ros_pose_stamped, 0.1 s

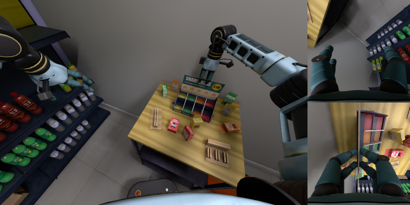R 576 -331 196, -1 0 -100, -88 48 0, 1, tips 19 -9 132, 19 9 132, -19 8 132, -19 -10 131. L 461 271 292, 34 3 -94, -20 98 -4, 112, tips 19 66 131, 19 -66 131, -19 -66 131, -19 66 131. Base. Camera 130 -8 574, 64 -7 -77, -10 -99 0
right_pose: {position: {x: 0.5761, y: -0.3314, z: 0.1964}, orientation: {x: 0.511, y: -0.859, z: -0.001, w: 0.004}}
right_gripper: {position: 0.0014}
right_thumb: {thumb_x: 0.0187, thumb_y: -0.0088, thumb_z: 0.1315}
right_index: {index_x: 0.0186, index_y: 0.0088, index_z: 0.1318}
right_middle: {middle_x: -0.0186, middle_y: 0.0080, middle_z: 0.1317}
right_ring: {ring_x: -0.0186, ring_y: -0.0097, ring_z: 0.1309}
left_pose: {position: {x: 0.4606, y: 0.2706, z: 0.2920}, orientation: {x: -0.103, y: 0.979, z: -0.003, w: 0.173}}
left_gripper: {position: 0.1117}
left_thumb: {thumb_x: 0.0186, thumb_y: 0.0661, thumb_z: 0.1310}
left_index: {index_x: 0.0186, index_y: -0.0661, index_z: 0.1310}
left_middle: {middle_x: -0.0186, middle_y: -0.0661, middle_z: 0.1310}
left_ring: {ring_x: -0.0186, ring_y: 0.0661, ring_z: 0.1310}
base: {forward: 0.0000, left: 0.0000, turn_left: 0.000}

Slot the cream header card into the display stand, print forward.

right_pose: {position: {x: 0.5763, y: -0.3315, z: 0.1959}, orientation: {x: 0.511, y: -0.859, z: -0.001, w: 0.003}}
right_gripper: {position: 0.0259}
right_thumb: {thumb_x: 0.0187, thumb_y: -0.0238, thumb_z: 0.1305}
right_index: {index_x: 0.0186, index_y: 0.0248, index_z: 0.1308}
right_middle: {middle_x: -0.0186, middle_y: 0.0240, middle_z: 0.1306}
right_ring: {ring_x: -0.0186, ring_y: -0.0257, ring_z: 0.1309}
left_pose: {position: {x: 0.4607, y: 0.2705, z: 0.2921}, orientation: {x: -0.103, y: 0.979, z: -0.003, w: 0.173}}
left_index: {index_x: 0.0186, index_y: -0.0662, index_z: 0.1310}
left_middle: {middle_x: -0.0186, middle_y: -0.0662, middle_z: 0.1310}
base: {forward: 0.0001, left: -0.0001, turn_left: 0.000}
